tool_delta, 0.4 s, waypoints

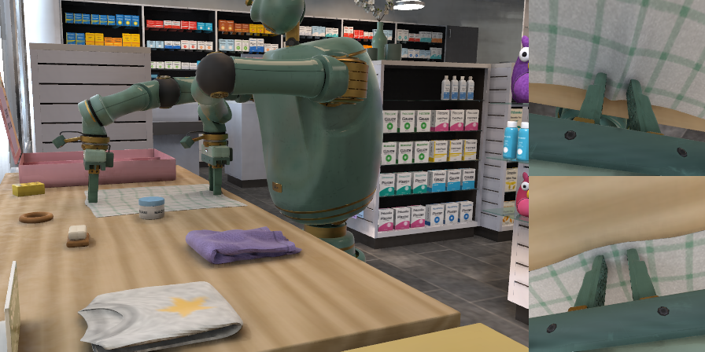R -426 252 1289, -7 100 -4, -35 1 94, 24. L -131 253 1403, 0 100 0, -38 0 93, 25. Base. Camera 267, 0 15 99, 100 -1 0

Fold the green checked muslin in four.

R500500503500500500499 L500500502500500500497 B500500500
